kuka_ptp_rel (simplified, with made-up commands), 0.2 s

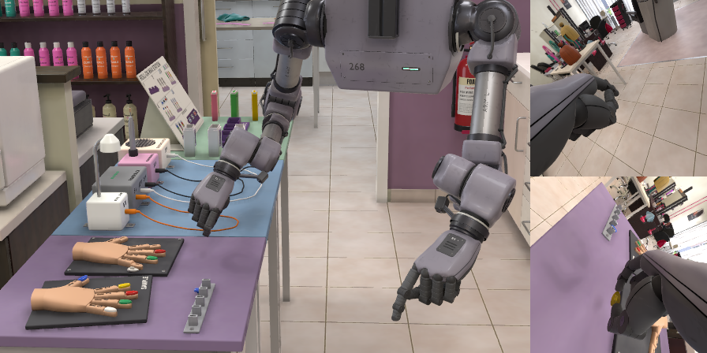R joints -47 21 131 -14 -49 15, 251 -376 55, 6 -34 -94, 99 10 2, 11, tips 15 28 108, 22 62 110, 5 44 67, -12 41 60, -27 39 54. L joints 23 1 94 22 -79 -20, 597 212 124, 4 -11 -99, -91 42 -9, 0, tips 27 -83 88, 26 -110 121, 5 -41 64, -11 -37 59, -27 -37 55. Torso joints 498. Base. Camera 1802 450 739, -88 -38 -30, -39 92 -2

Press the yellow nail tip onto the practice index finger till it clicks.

R: PTP_REL {A1 -0.18, A2 1.14, A3 -0.10, A4 -0.07, A5 0.05, A6 1.14}
R: GRIP(0.0)
L: PTP_REL {A1 0.10, A2 -0.37, A3 -0.17, A4 -0.26, A5 0.11, A6 -0.02}
SET_base({forward -4.9, left 22.3, turn_left -2.05})
